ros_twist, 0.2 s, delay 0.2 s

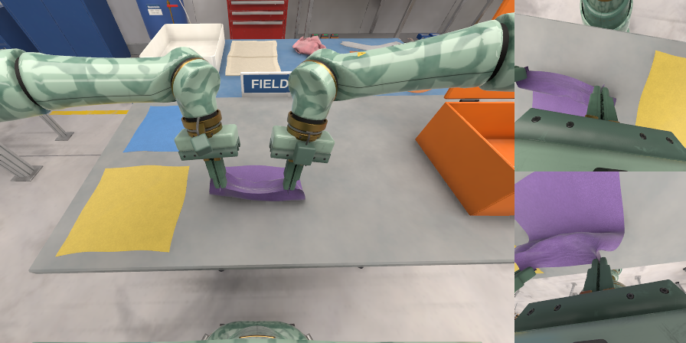R 417 -71 105, -27 12 -95, -2 -99 -12, 2. L 421 81 106, -28 -12 -95, 2 99 -13, 2. Base. Head 0 52. Camera 161 0 468, 62 0 -78, 0 -100 0

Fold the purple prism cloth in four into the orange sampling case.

right_twist: {linear: {x: 0.118, y: -0.003, z: -0.047}, angular: {x: 0.00, y: 0.26, z: 0.05}}
right_gripper: {position: 0.000}
left_twist: {linear: {x: 0.117, y: -0.003, z: -0.047}, angular: {x: 0.01, y: 0.23, z: 0.00}}
left_gripper: {position: 0.005}
cmd_vel: {linear: {x: 0.000, y: 0.000}, angular: {z: 0.00}}
head: {pan: 0.00, tilt: 0.00}
